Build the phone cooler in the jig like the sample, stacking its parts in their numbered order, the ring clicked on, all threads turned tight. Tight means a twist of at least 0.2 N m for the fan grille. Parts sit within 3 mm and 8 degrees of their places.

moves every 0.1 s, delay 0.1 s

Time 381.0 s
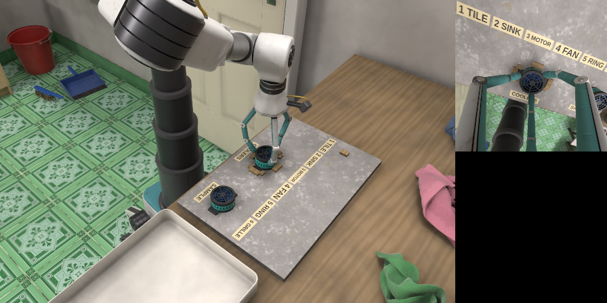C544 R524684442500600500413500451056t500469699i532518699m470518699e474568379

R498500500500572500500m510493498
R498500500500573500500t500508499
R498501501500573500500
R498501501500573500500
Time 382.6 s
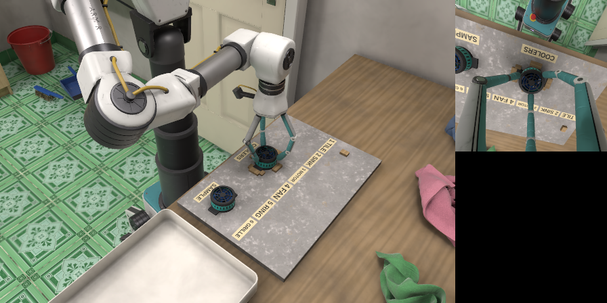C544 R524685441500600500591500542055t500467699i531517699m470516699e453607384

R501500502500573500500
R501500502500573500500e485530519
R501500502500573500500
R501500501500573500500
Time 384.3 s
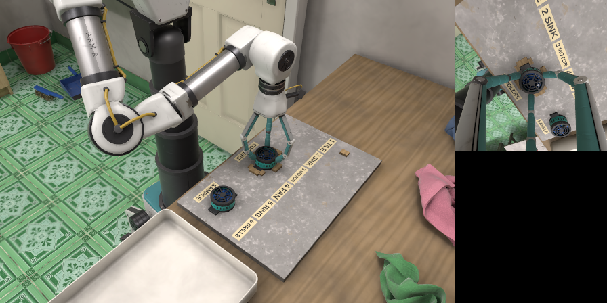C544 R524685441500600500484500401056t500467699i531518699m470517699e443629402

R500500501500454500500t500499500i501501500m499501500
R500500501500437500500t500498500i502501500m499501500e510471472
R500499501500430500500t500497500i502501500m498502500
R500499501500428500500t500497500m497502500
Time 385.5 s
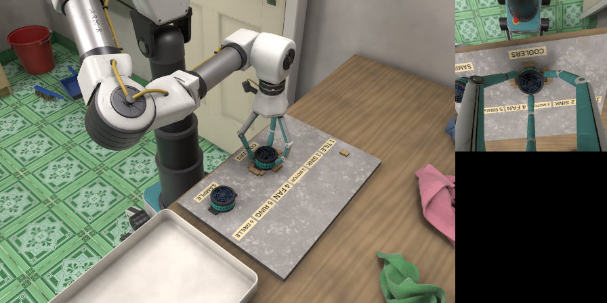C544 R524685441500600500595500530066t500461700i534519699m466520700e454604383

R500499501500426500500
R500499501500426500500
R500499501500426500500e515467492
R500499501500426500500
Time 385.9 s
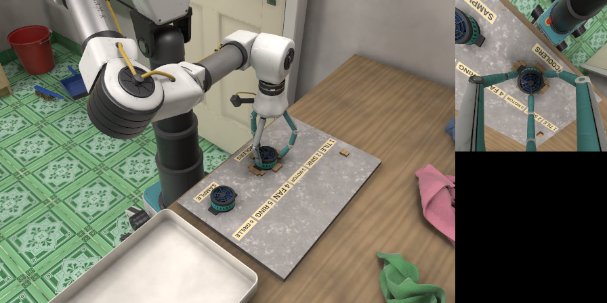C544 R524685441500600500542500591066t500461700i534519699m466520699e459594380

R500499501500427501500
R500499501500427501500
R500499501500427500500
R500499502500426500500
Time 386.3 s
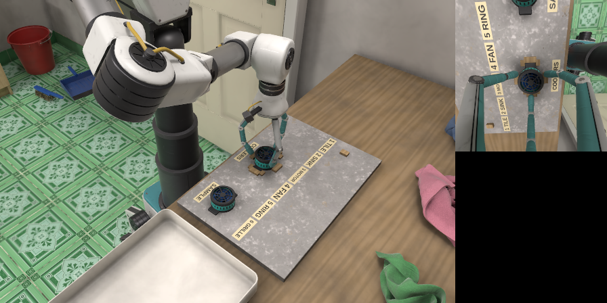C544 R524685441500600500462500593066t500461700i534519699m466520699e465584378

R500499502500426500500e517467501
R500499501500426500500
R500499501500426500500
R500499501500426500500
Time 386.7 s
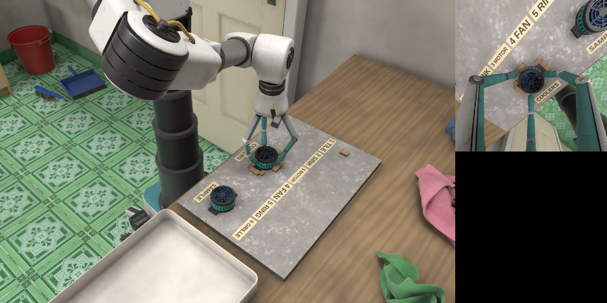C544 R524685441500600500403500525066t500461700i534519699m466520699e472571379

R500499501500430500500
R500499501500449500500
hold
hold
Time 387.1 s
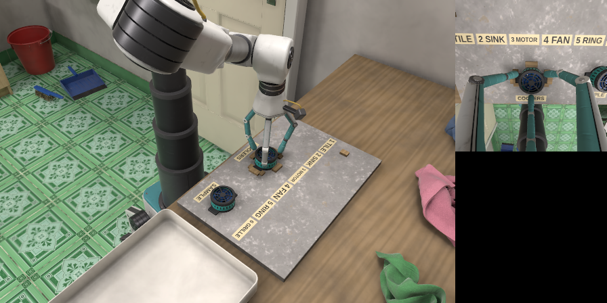C544 R524685441500600500408500461066t500461700i534519699m466520699e476565380

hold
hold
hold
Rt500505500i496498500m504498500
hold
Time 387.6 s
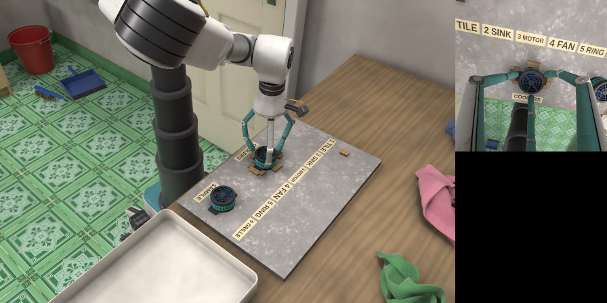C544 R524685441500600500412500452066t500461700i534519699m466520699e476564380

Rt500505500i496498500m504498500
R500499501500504500500t500505500i500500501m504498500
R500499501500523500500t500501500i501500500m504497500
R500499501500545500500t500503499i496497499m503498499
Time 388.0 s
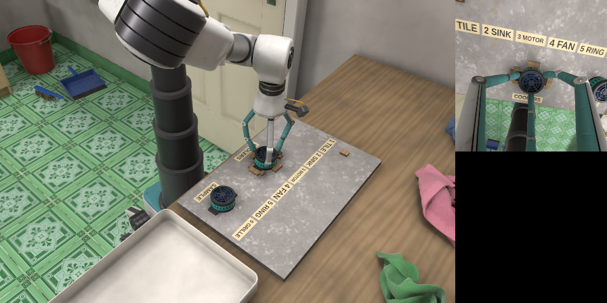C544 R524685441500600500411500454058t500466700i532519700m470518700e476564380

R500500501500562500500t500508498i488493497m509494498
R500500501499570500500t500514497i481491496m515490496
R500500501499572500500t500515496i480490495m517489495
R500499501499573500500
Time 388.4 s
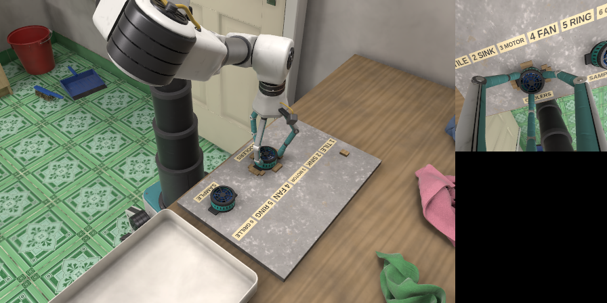C544 R524685441500600500402500518055t500467699i530517699m471517699e470573378

R500499501500574500500t500514497i482490495
R500500501500574500500
R500500501500574500500e483529500
R499500501500574500500
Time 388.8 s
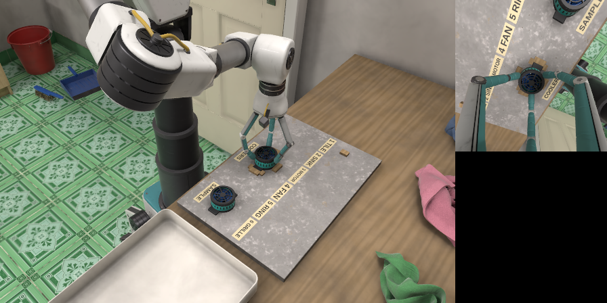C544 R524685441500600500438500578055t500467699i530517699m471517699e466581378

R499499502500574500500
R499499502500575500500
R500500502500575500500
R500500501500574500500e484529507
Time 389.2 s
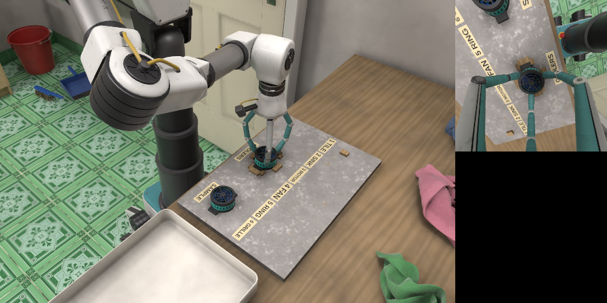C544 R524685441500600500526500597055t500467699i530517699m471517699e459594379

R500499502500574500500
R500499501500574500500
R500499501500574500500
R500500501500574500500
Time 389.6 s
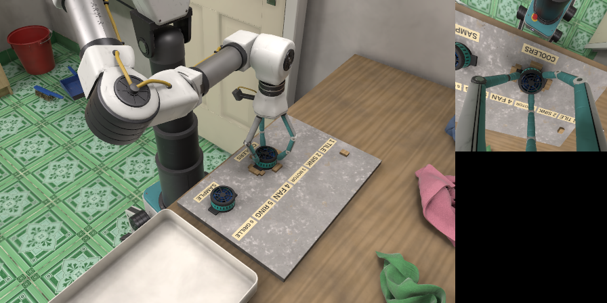C544 R524685441500600500589500546055t500467699i530517699m471517699e454604383

R500499502500574500500e485530515
R500499502500574500500
R500499502500574500500
R500500502500574500500e486531520
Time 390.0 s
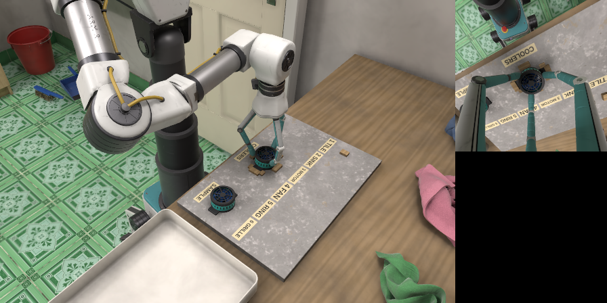C544 R524685441500600500597500476055t500467699i530517699m471517699e451611386

R500500502500574500500
R500499501500574500500m517488495
R500499501500575500500e486531527
R500499501500571500500
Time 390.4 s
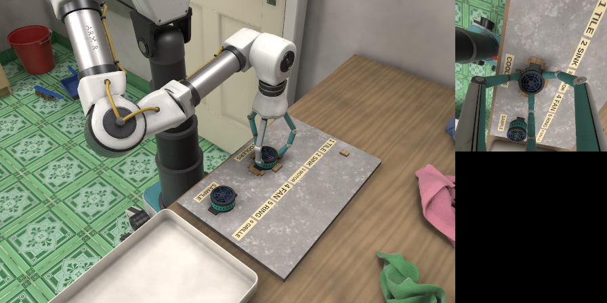C544 R524685441500600500548500412055t500467699i530517699m471517699e446622394

R500499501499551500500
R500499501499529500500
hold
hold
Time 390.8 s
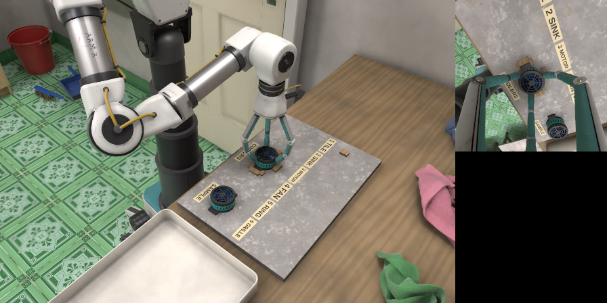C544 R524685441500600500487500401055t500467699i530518699m471517699e443629401

hold
hold
R500499501500499500500t500507499i491495498m509494498
R500499501500494500500t500499500i500500501m500500501
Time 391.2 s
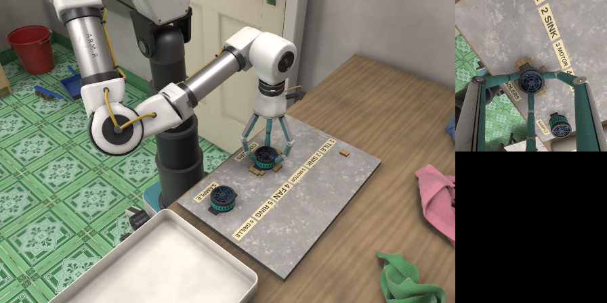C544 R524685441500600500484500401055t500467699i530518699m471517699e443630402

R500499501500475500500i501500500m499500500
R500499501500454500500t500499500i501501500m499501500e507478478
R500499501500438500500t500498500i502500500m499501500
R500500501500430500500t500497500i502501500m499502500
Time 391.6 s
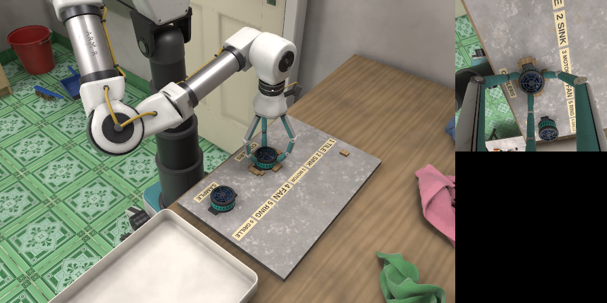C544 R524685441500600500524500403060t500464699i531519700m468518700e445625397

R500500501500427500500m498502500e513467472
R500499502500426500500
R500499501500426501500t500499500i501500500
R500499501500426501500
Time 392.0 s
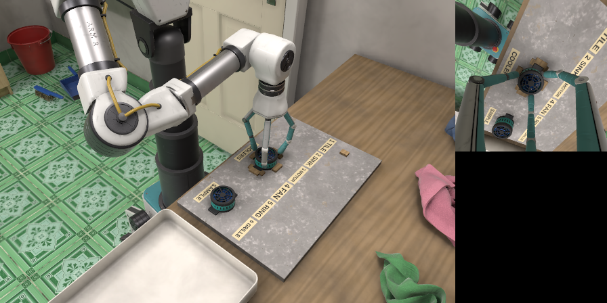C544 R524686441501600500582499443064t500462699i533520700m467519700e448617390

R500499501500426501500t500499501e514466481
R500499501500426500500
R500499501500426500500t500499500
R500499501500430500500
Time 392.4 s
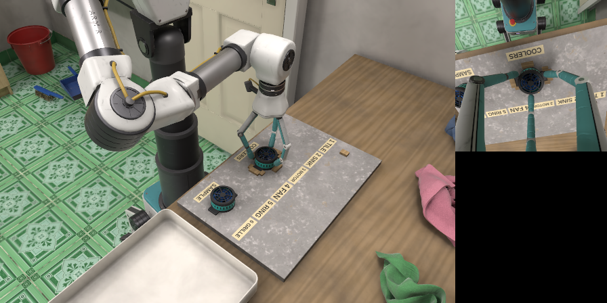C544 R524686441500600500598500522065t500461700i534519700m466519700e453606384

R499499501500449501500
hold
hold
hold
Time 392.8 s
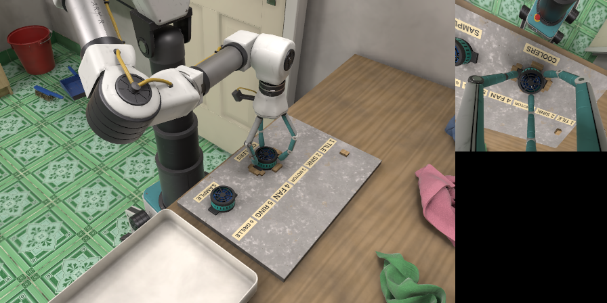C544 R524685441500600500573500568065t500460699i534519700m466519700e457599381

R500499501500499500500
hold
hold
Rt500505500i496497500m505497500
hold
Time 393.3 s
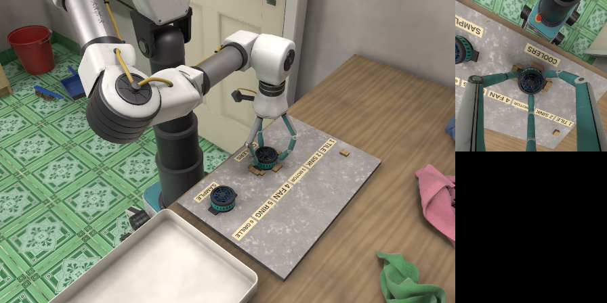C544 R524685441500600500572500570063t500462699i533519700m467519700e457599381

Rt500505500i495498500m505497500
R500499502500503500500t500500501i499500500m500500499
R500500502500519500500t500505499i493496498m507496498e496505501
R500500502500537500500t500510498i486492497m514492497
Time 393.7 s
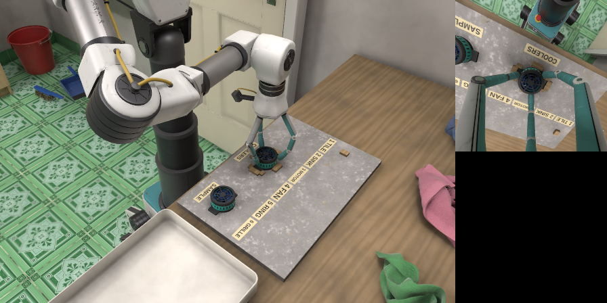C544 R524685441500600500573500568058t500464700i531517700m469518700e457599381

R500500501500551500500t500515496i482490495m519489495
R500499501500558500500
R500500501500560500500t500513497m518488495
R500500501499559500500i482491495
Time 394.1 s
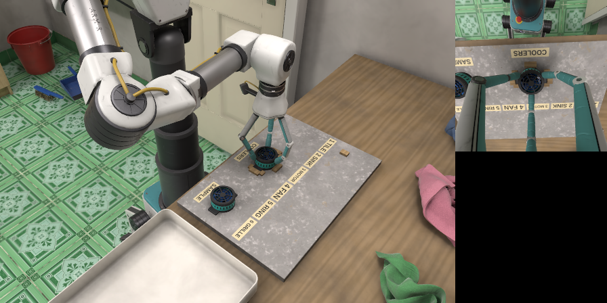C544 R524686441500600500598500520055t500467699i529516699m471518699e454604383

R500500501499552500500e489521511
R500499502499544500500
R500499501500538500500
R500499501500536500500
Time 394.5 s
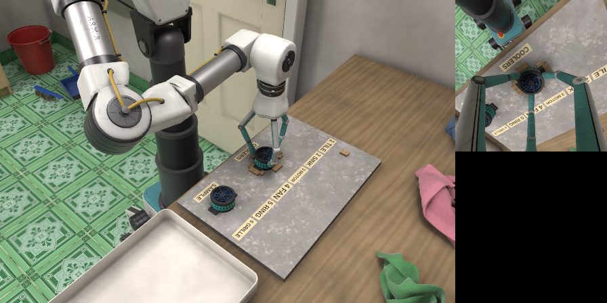C544 R524686441500600500593500464055t500467699i529517699m471517699e451612387

R500500501500535500500
R500499501500534500500
R500499502499534500500e493513508
R500500502499533500500i481493496m516486496
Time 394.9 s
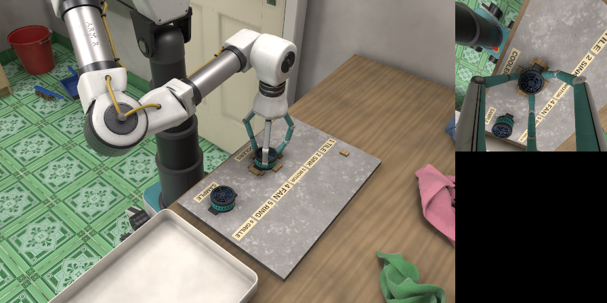C544 R524686441500600500573500431055t500467699i530515699m472519699e448617390

R500499502499527500500
R500499502500520500500i479495496m514484496
R500499501500499500500
Ri478496495m513482495
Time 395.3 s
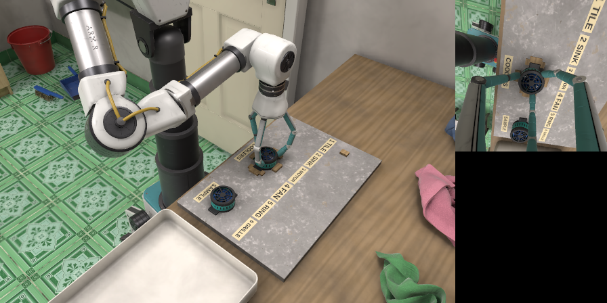C544 R524686441500600500552500415055t500467699i531515699m473520699e447621393

hold
hold
hold
Rt500510498i483495496m513487496
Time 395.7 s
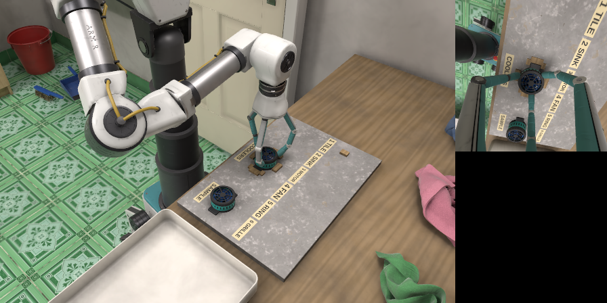C544 R524686441500600500558500418055t500467699i529516699m471518699e447620393

Rt500504499i493498499m505494499
Rt500499500i501500500m500501500
Rt500499500i501501500m499501500
Rt500499500i501501500m498500500
Rt500498500i501502500m498500500
Rt500496500i503503500m496502500
Rt500490500i508506500m491505500
Rt500491501m492504500
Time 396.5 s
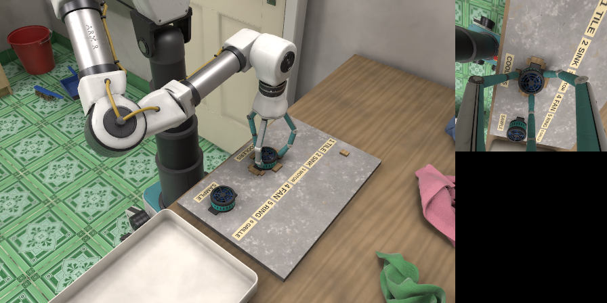C544 R524686441500600500557500418068t500460699i535520699m465521700e447620393

hold
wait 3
R500497502
R500495502
R500488502
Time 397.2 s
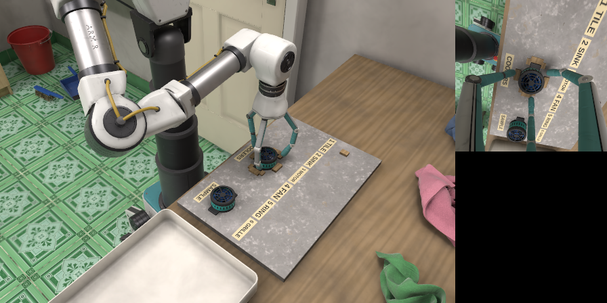C544 R524686441500600500557500418079t500454700i540523699m460523699e447620393

R500479501
R501465501e509483488
R501453501e517465477
R501447501e522450470
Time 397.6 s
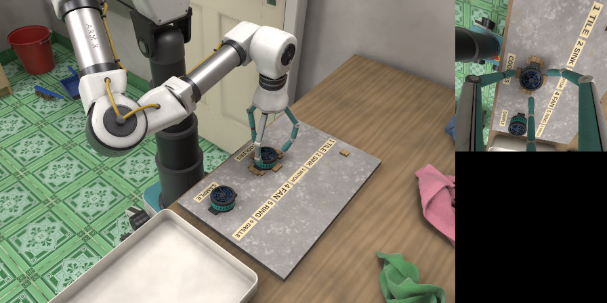C544 R524680441500600500557500418079t500454700i540523699m460523699e448618391

R500449501e522443469
R499456502e517452477
R499465502e511467485
R499477502
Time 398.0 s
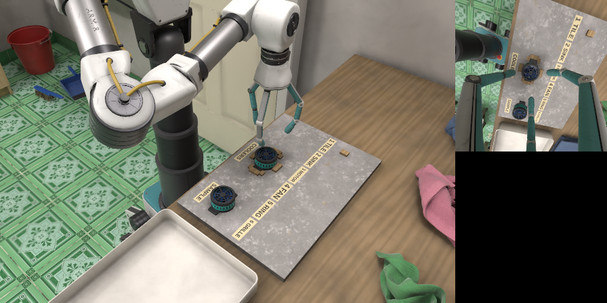C544 R524663441500600500557500418080t500454700i540523699m460523699e456600381

hold
hold
hold
hold
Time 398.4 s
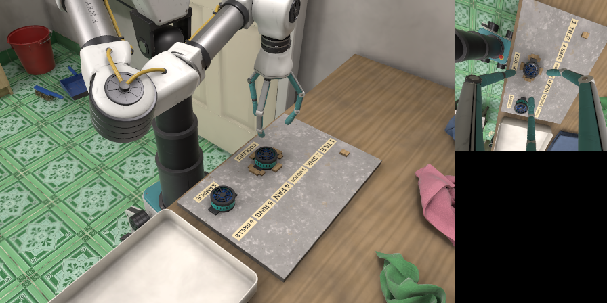C544 R524658441500600500557500418080t500454700i540523699m460523699e457598380

hold
hold
hold
hold
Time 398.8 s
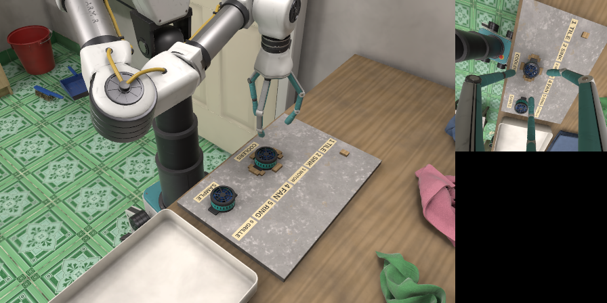C544 R524658441500600500557500418080t500454700i540523699m460523699e457598380

hold
hold
hold
hold
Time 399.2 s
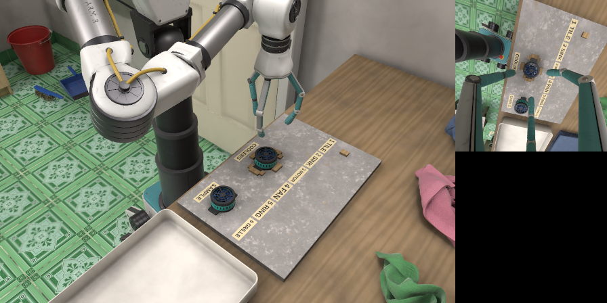C544 R524658441500600500557500418080t500454700i540523699m460523699e457598380

done
